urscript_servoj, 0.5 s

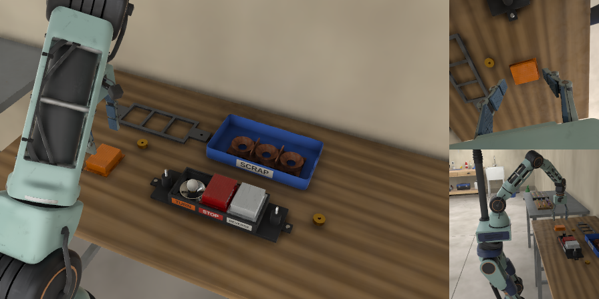R joints -1 40 35 98 -28 52 -42, 490 231 960, 0 0 -100, -100 1 0, 87. Torso joints 397. Base. Camera -139 -317 1660, 69 25 -68, 38 -93 4
servoj([-0.0149, 0.6906, 0.6192, 1.7021, -0.4850, 0.9082, -0.7342])
rq_move(95)
set_torso([0.397])
set_base([0.000, 0.000, 0.0000])

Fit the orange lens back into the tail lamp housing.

servoj([-0.0548, 0.7577, 0.5757, 1.7104, -0.5182, 0.8244, -0.7031])
set_torso([0.396])
set_base([0.000, 0.000, 0.0003])
